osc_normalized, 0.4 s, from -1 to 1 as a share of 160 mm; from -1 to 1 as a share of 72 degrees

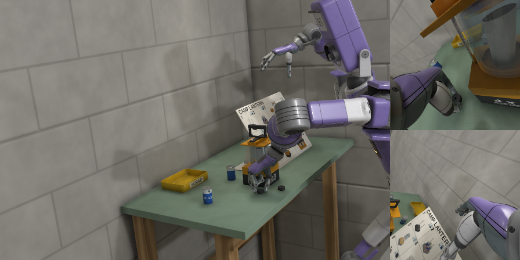R 321 -382 391, 34 0 -94, 94 0 34, 96, tips 15 -12 123, 21 106 124, 4 106 125, -13 107 122. L 460 4 17, 0 -1 -100, -100 -3 0, 10, tips 15 -29 124, 15 -63 125, 7 -45 62, -11 -43 56. Base. Camera 593 1596 643, 5 -97 -23, -99 -3 -11

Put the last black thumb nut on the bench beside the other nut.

[0.000, 0.000, 0.000, 0.000, 0.000, 0.000, -1.00, 0.000, 0.000, 0.000, 0.000, 0.000, 0.000, 0.000, 0.000, 0.000, 0.000, 0.000, 0.000, 0.000, 0.000, 0.000, 0.000, 0.000, 0.000, 0.64, -0.007, 0.132, 0.032, -0.015, -0.129, 0.033, 0.000, 0.003, 0.006, 0.000, 0.000, 0.000, 0.000, 0.000, 0.000]
